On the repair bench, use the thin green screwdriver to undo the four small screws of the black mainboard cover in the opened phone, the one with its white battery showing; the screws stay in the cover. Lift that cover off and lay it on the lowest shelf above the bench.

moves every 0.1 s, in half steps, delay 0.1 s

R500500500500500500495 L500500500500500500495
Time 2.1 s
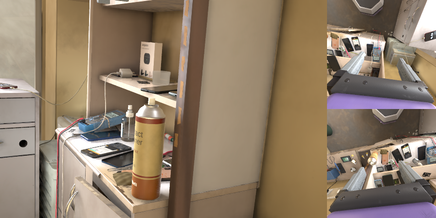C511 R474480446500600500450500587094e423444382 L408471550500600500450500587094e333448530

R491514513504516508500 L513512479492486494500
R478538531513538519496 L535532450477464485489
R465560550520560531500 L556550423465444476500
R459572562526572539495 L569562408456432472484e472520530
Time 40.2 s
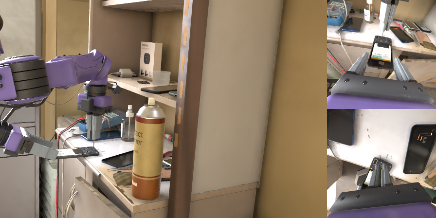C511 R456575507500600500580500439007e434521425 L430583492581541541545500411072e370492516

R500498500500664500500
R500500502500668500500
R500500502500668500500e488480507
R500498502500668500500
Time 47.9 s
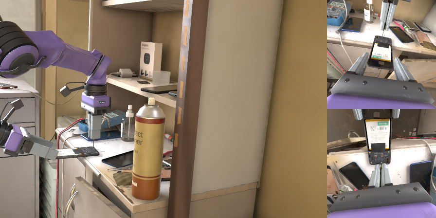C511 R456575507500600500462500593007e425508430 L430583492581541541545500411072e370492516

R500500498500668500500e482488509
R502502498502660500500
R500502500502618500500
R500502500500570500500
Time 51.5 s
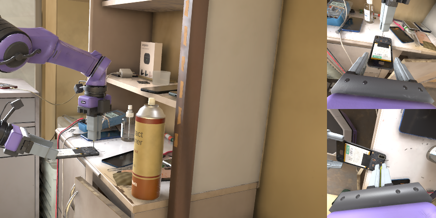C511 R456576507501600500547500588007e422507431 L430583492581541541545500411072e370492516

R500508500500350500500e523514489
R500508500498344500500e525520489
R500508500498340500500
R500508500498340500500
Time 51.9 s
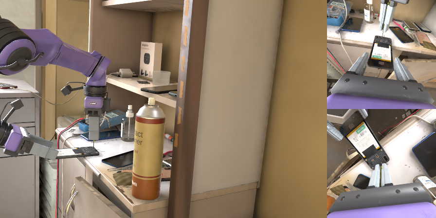C511 R456576507501600501472500596007e425509429 L430583492581541541545500411072e370492516

R500508500498340500500
R500508500498340500500
R500508500498340500500
R500508498498340500500e520524491
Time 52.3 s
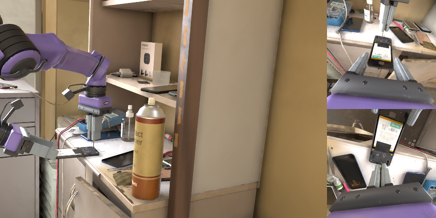C511 R456576507501600501410500543007e428511428 L430583492581541541545500411072e370492516

R500508498500340500500e524526491
R500508498500340500500e523526487
R500508498498340500500
R500508498498340500500
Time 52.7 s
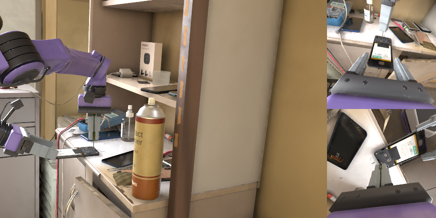C511 R456576507500600501408501461007e431514427 L430583492581541541545500411072e370492516

R500508498498340500500
R500508498500340500500
R502508498500340500500e516530493
R502508498500340500500
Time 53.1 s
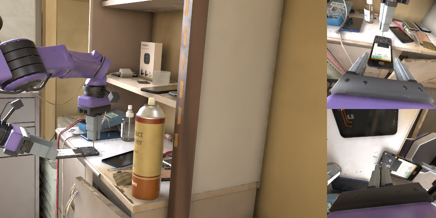C511 R456576507500600500468500405007e432517426 L430583492581541541545500411072e370492516

R502508498500340500500
R502508498500342500500
R502508498500342500500
R502508498500340498500e510526497
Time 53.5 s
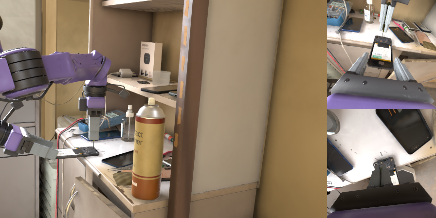C511 R456576507500600500549501413007e434521425 L430583492581541541545500411072e370492516

R502508500498340498500e506532500
R502508500498340500500
R502508500498346500500
R502508500500376500500
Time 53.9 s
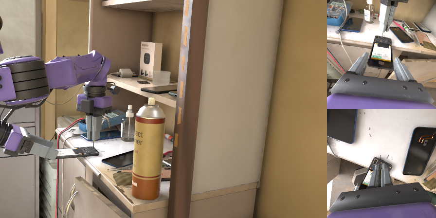C511 R456576507500600500598500478007e434525426 L430583492581541541545500411072e370492516

R502508500500410500500
R502508500500440500500
R500506500500454500500e504522500
R498506502500460500500e502544502
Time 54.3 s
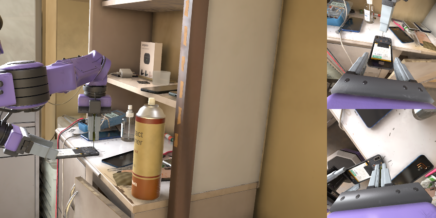C511 R456576507501600500596499526007e435526425 L430583492581541541545500411072e370492516

R498506502500462500500e495572510 Le502498498
R496504504500462502500e479594521
R500502502502466502500e462610534
R504502498500474502500e446600541
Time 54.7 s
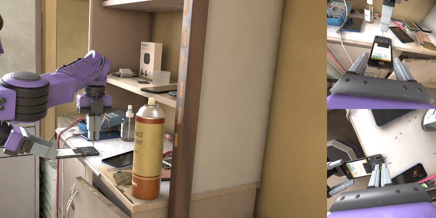C511 R455576507501600500589499546007e433538428 L430583493581541542546500411072e370492515

R506494494
R508488492498494500500
hold
hold
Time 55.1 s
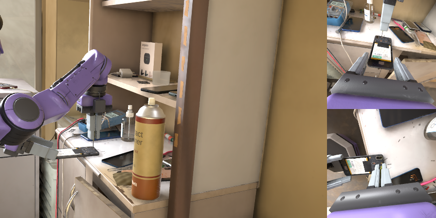C511 R456575507500600500584500554007e428545432 L430583492581541541545500411072e370491516

hold
R500498500
hold
hold
R500498500500548500500e513484489
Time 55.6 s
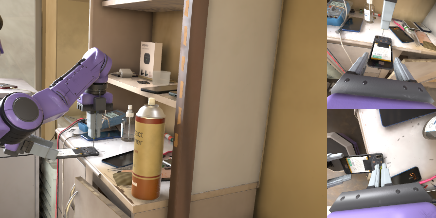C511 R456574507500600500584500554007e428545432 L430583492581541541545500411072e370492516

R498498500500596500500e529464474
R500500498500636500500e538446470
R500500496502654502500
R502502496502660502500
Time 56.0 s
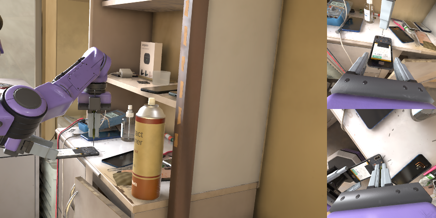C511 R456574507501600499600499499007e432539429 L430583492581541541545500411072e370492516

R502500496502664502500e515476485
R502500494500664502500
R502500492500664500500e511488487
R504500492500662500500e513484483
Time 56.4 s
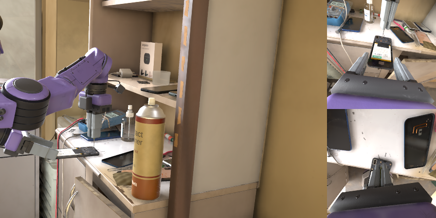C511 R456574506500600500564500423007e434535426 L430583492581541541545500411072e370492516

R503500490500662500500e513488485
R505500490500664500500e513484483
R505500488500664500500e515482481 Le504498498
R505500488500664500500e513478481
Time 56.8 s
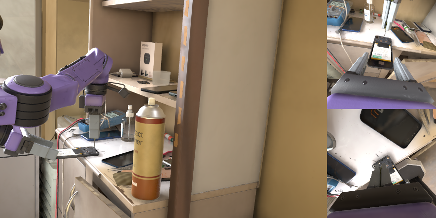C511 R457574505500600500483500401007e437533424 L430583492581541541545500411072e370491515

R507500486500662500500e513476481
R505498488502662500500e513476483
R507498486502664502500e513474481 Le498498498
R507498486502664502500e513474481
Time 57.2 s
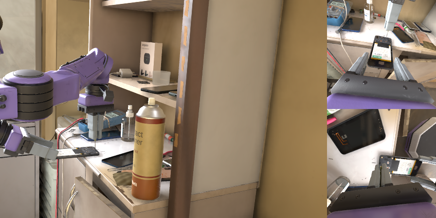C511 R458574503500600501414501449007e439529421 L430583492581541541545500411072e370492516

R507500486500664502500e509472482
R507500486500662502500e507470486
R505500488500662500500e503466490
R505500490500662500500e501468488
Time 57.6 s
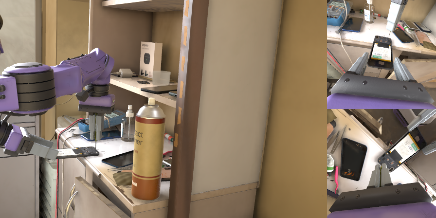C511 R459574500500600500406500533007e440524418 L430583492581541541545500411072e370491515

R505500490500664500500e499468490
R504498492500664500500e498470492
R502500492500664500500
R502498496502662500500
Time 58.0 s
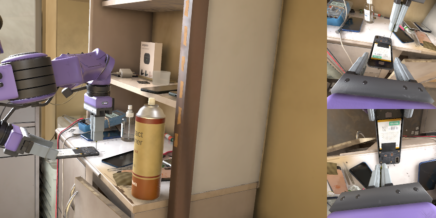C511 R460574499501600500464500593007e440520417 L430583492581541541545500411072e370491515

R500500498502662500500e490464501
R500500498502664500500
R500504498502662500500e488470503
R500506498500658500500
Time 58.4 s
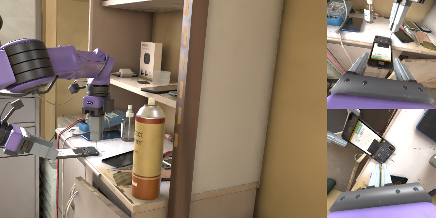C511 R459574499501600500548500588007e438514418 L430583492581541541545500411072e370491515

R498508498500652502500e467448518
R500506500500616500500e463448520
R502500500500572500500
hold
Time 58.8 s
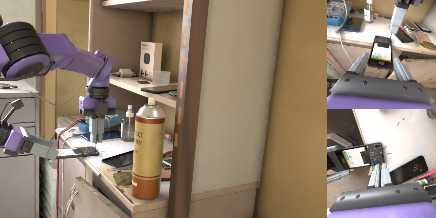C511 R459575499500600499592500538007e434507420 L430583492581541541545500411072e370491515

hold
hold
R500500500
hold
R500502500
